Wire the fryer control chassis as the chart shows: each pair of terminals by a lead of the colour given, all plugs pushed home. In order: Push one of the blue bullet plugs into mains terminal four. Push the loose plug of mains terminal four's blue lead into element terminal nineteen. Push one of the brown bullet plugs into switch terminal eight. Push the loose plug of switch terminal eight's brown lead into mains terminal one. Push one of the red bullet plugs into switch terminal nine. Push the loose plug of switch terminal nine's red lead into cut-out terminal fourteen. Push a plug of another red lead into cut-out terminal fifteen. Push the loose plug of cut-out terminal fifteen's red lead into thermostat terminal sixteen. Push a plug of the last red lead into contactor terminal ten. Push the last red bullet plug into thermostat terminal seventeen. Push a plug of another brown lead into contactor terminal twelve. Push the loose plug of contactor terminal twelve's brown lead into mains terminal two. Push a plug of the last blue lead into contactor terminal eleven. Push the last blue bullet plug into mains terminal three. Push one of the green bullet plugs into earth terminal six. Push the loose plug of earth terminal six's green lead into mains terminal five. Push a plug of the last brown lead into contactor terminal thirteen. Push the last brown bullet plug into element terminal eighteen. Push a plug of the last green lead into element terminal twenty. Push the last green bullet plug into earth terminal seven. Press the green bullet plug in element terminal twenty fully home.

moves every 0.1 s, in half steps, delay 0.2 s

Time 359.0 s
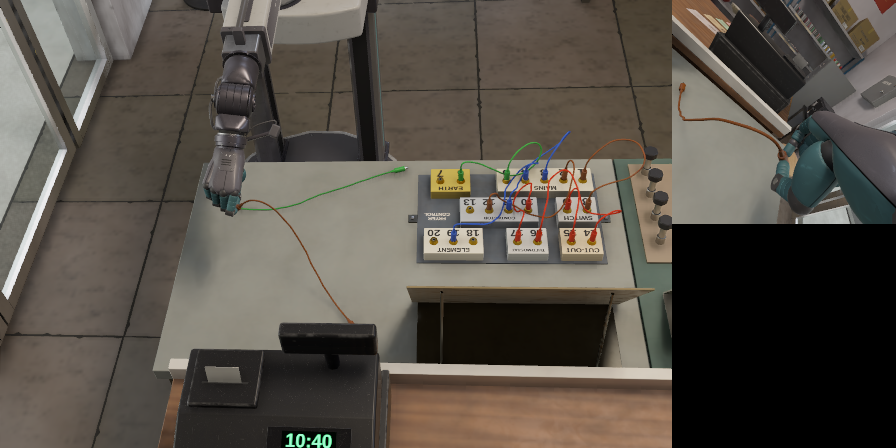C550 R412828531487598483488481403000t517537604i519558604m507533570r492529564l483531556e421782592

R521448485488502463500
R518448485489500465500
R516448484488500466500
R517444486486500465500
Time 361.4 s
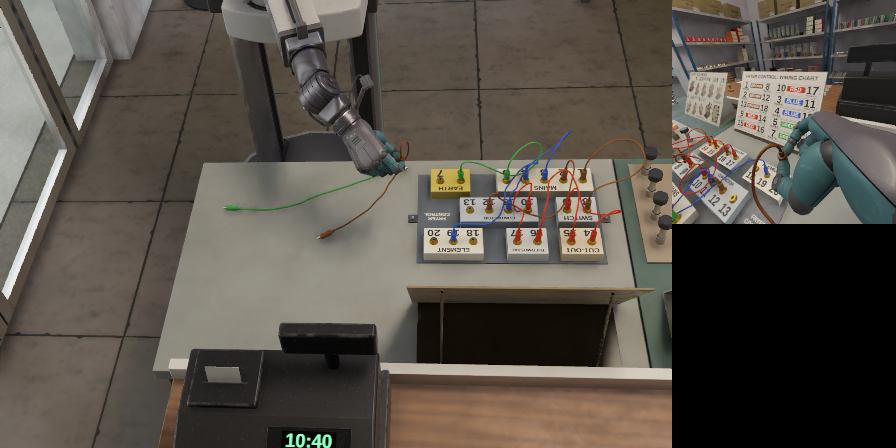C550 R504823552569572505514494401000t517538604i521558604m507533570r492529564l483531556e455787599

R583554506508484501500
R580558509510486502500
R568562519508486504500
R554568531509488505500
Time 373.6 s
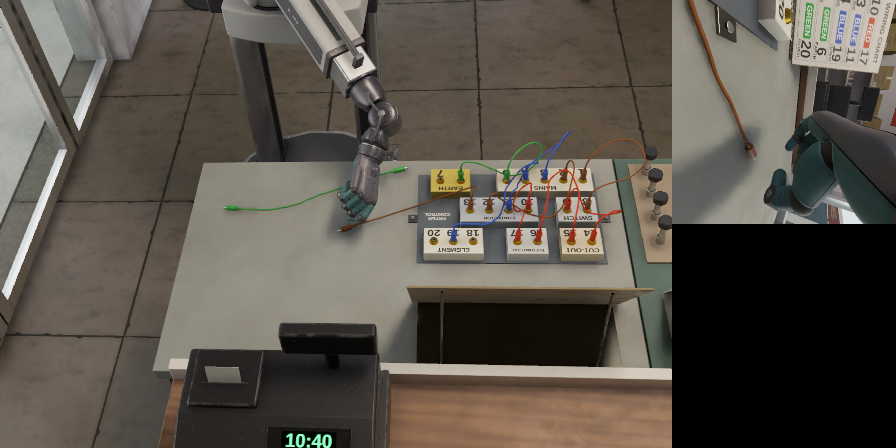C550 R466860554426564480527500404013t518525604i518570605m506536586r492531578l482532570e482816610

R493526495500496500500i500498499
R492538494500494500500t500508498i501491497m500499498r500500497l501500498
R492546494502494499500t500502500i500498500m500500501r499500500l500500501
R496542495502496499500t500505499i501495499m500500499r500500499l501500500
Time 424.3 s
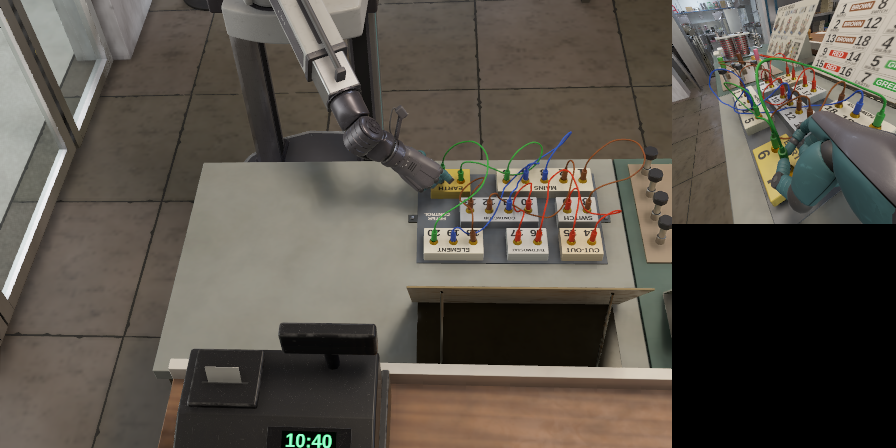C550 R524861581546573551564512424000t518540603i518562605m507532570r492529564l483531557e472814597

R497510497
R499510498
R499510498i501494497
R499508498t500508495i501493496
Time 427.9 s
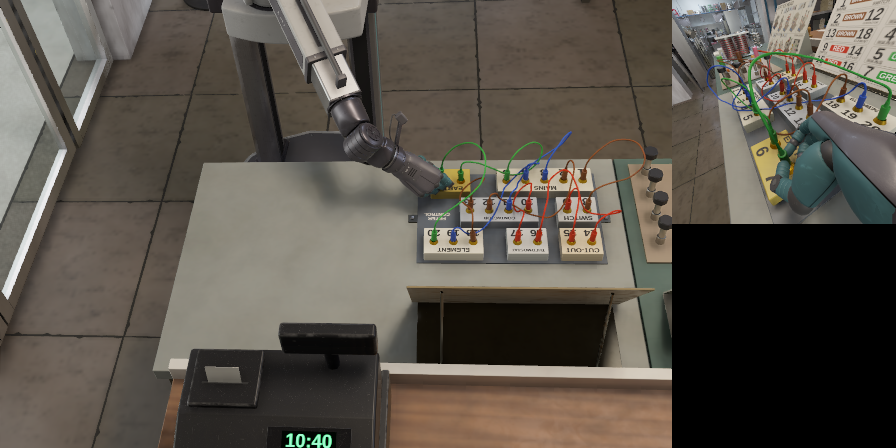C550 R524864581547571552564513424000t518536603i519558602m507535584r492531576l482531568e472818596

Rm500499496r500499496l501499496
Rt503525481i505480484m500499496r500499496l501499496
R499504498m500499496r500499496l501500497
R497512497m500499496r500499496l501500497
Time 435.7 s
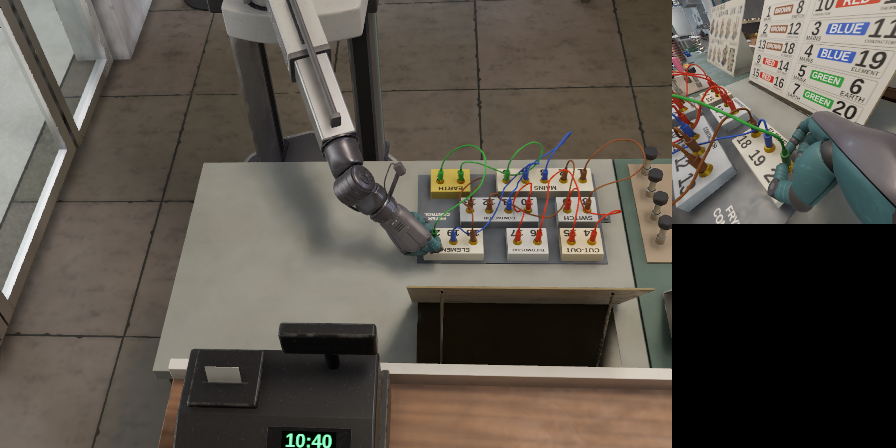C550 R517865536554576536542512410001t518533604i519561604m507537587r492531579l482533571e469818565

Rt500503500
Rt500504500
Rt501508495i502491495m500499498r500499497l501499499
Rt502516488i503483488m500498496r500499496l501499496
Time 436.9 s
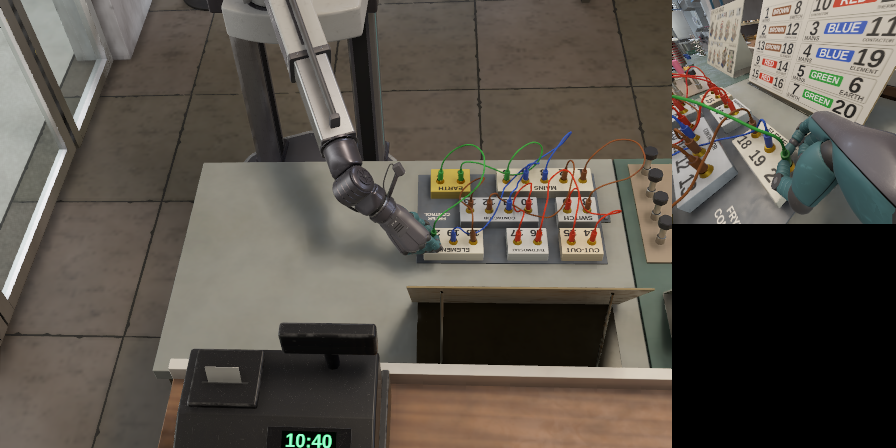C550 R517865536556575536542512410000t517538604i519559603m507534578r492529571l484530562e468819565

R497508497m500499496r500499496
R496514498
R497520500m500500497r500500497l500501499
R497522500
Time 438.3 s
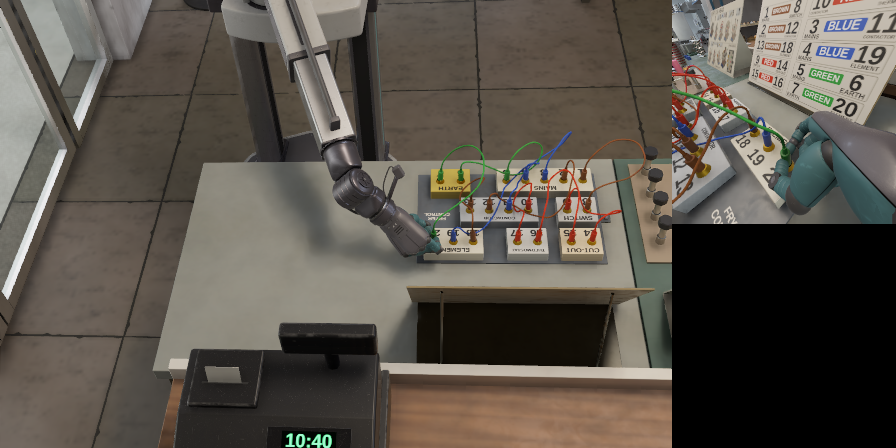C550 R517866536557574536542511410000t520537602i520557601m507532570r492529564l483531557e468821564

R498506501
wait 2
R497508500t501513492i502489493
R497510500t501500500i501500500r500500499
R497510500500500500500t500499500i500501500r500500499
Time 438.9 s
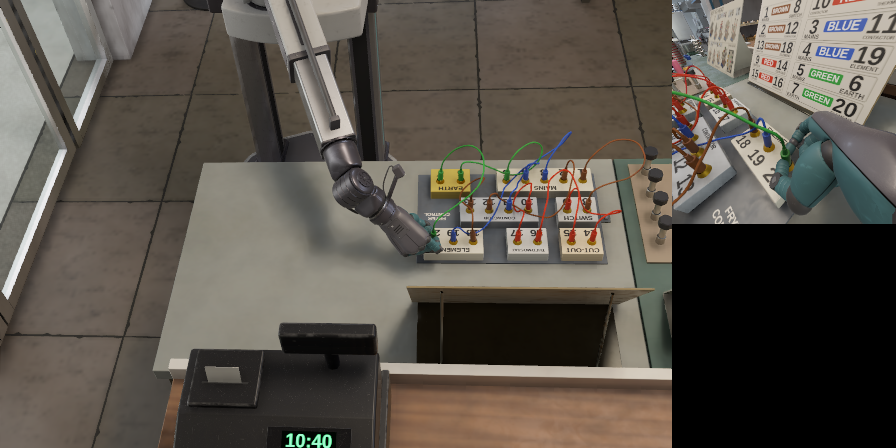C550 R517866536557574536542512410000t519538603i519558602m507532570r492529564l483531557e468820564

R497508500r499500500
Rt499499500i499500500r499500500
Rt499498500i499500500r500500499
Rt499495500i499504501m500500501r500500501l500500501
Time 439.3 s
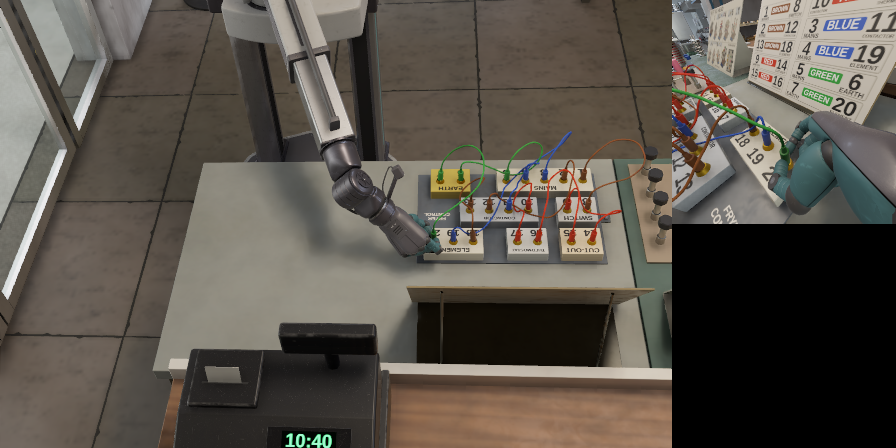C550 R517866536557574536542512410000t520536603i520560602m507532570r492529565l483531557e468820565

Rt497491501i498507502m500501508r500502506l500500502
Rt498494501i498508503m500502511r500501508l500500509
Ri499503501m499503511r499501508l500500506
R496500498t500499500i500502501r499501510l500501506
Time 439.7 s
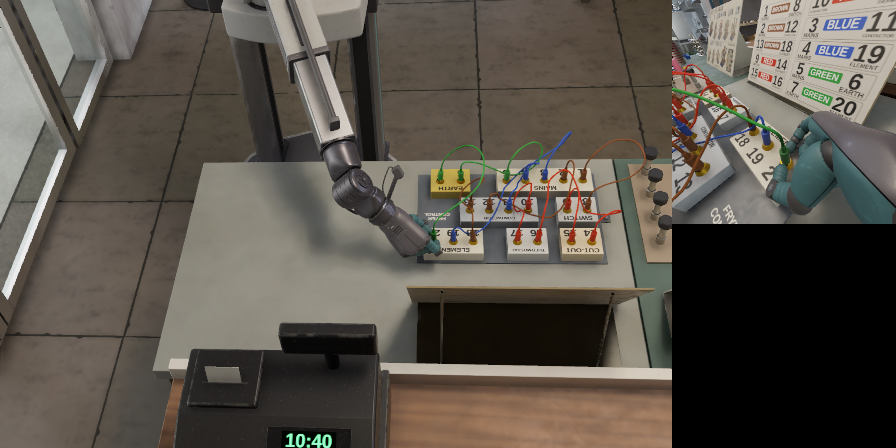C550 R517867536556575536541512410005t518529604i518565604m507533575r492529567l483531558e468820565

R485486494499502498500t500498500i500502500m500501505r499503508
R470468489m500501503r499503507l500501506
R457448489496500498500m500501503r500502502
R448434497494498499500m500501502r500500499
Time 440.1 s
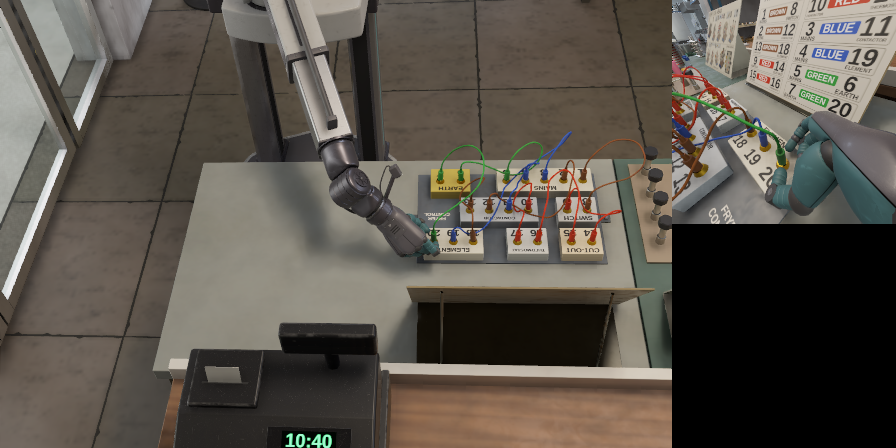C550 R515864535557575534541511409011t517527604i518569605m506535584r491531579l483531566e467819565

R440434519l500501502
R434442539499496498500r500499498
R430452553502494499500
R425462557503494500500
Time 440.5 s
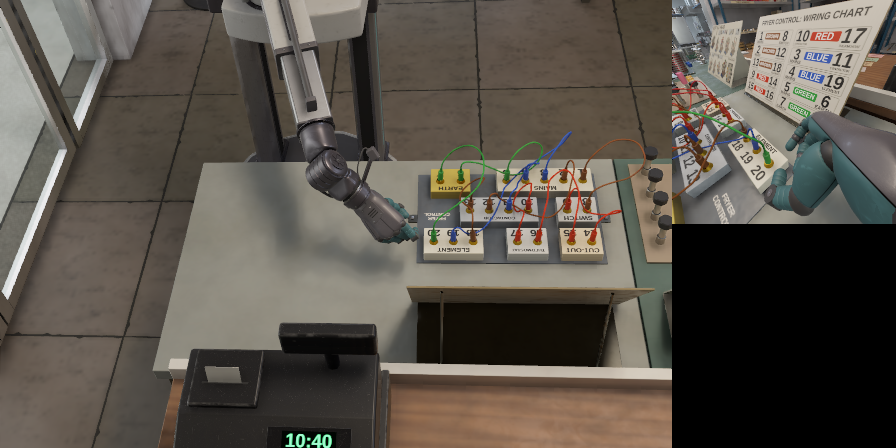C550 R503851537557575533541508409012t517526604i518570605m506536586r491532579l482532570e457808567

R422470559504494502500
R422474562506494501500
R422474562506496501500
R422474562
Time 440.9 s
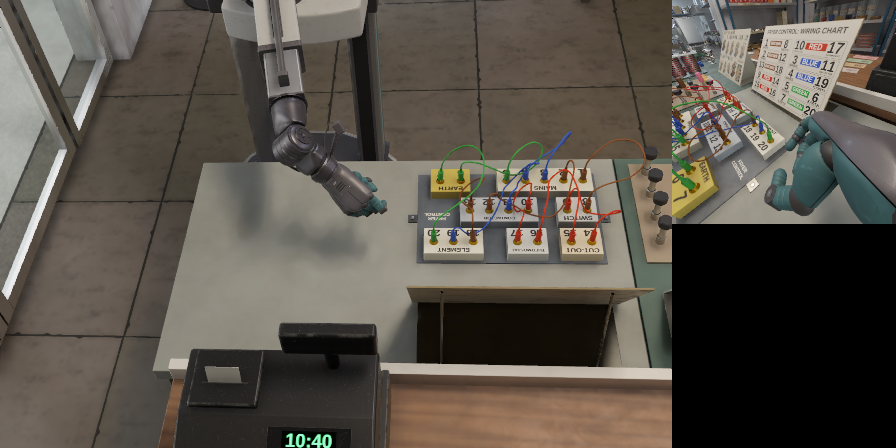C550 R489843548556575535544509411012t517526604i518570605m506536586r491532579l482532570e443800578

R428476557503500500500
R437480549503502500500
R448484538503504500500
R462488526503506500500
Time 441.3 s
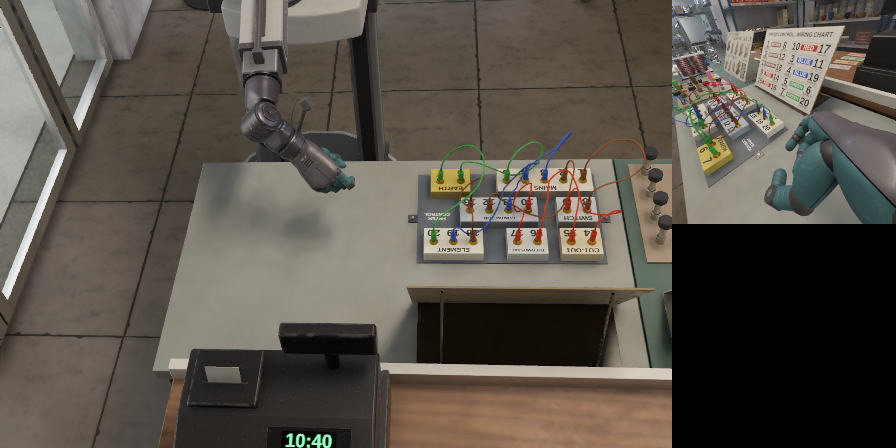C550 R472838562555575537545511411012t517526604i518570605m506536586r491532579l482532570e430795591

R482494512
R494500502500500500500
hold
R499500498
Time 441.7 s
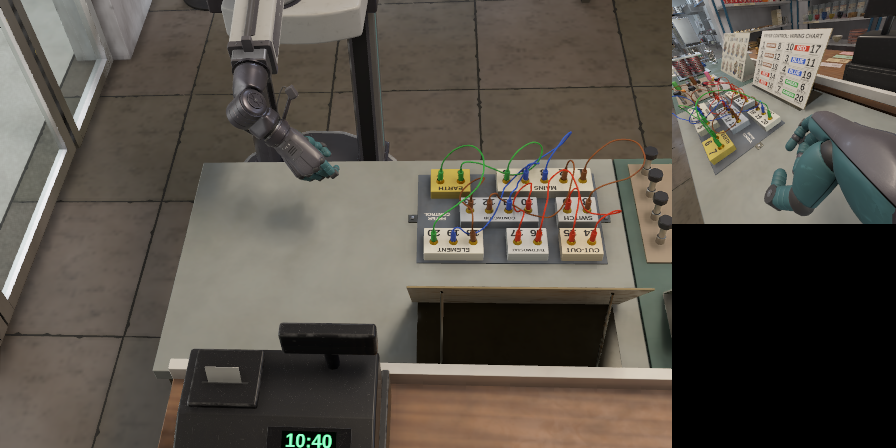C550 R464835568557574536542512410012t517526604i518570605m506536586r491532579l482532570e424792599

hold
hold
hold
hold
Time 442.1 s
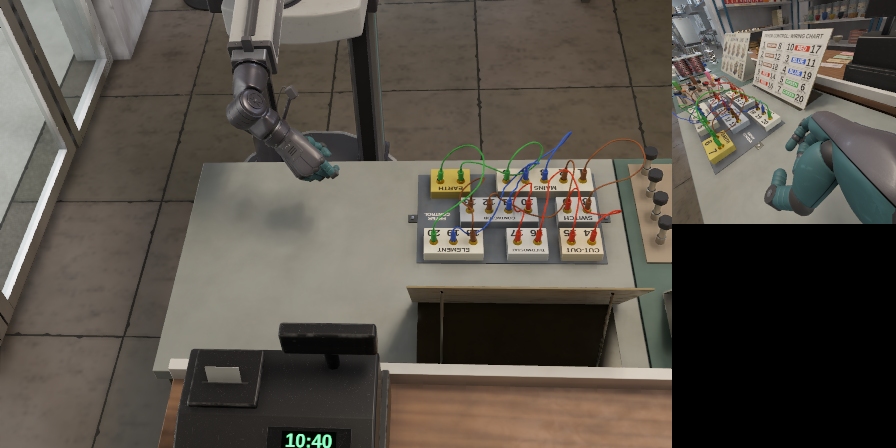C550 R464835568556574536542512410012t517526604i518570605m506536586r491532579l482532570e423792599

hold
hold
hold
hold
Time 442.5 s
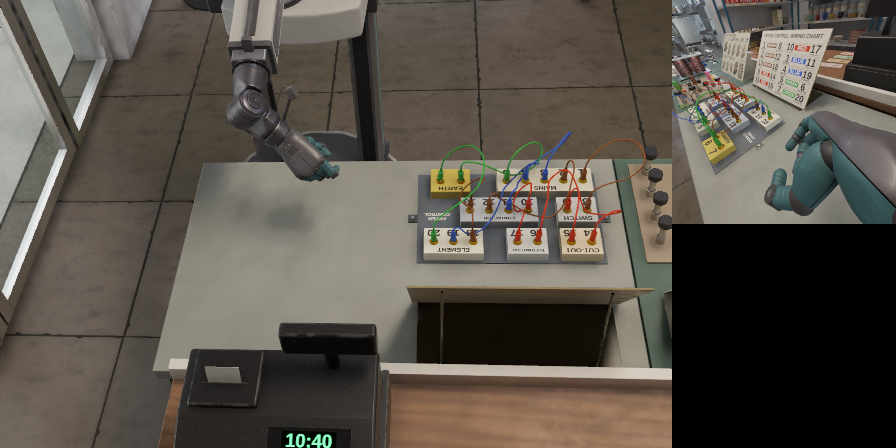C550 R464835568556574536542512410012t517526604i518570605m506536586r491532579l482532570e423792599

done
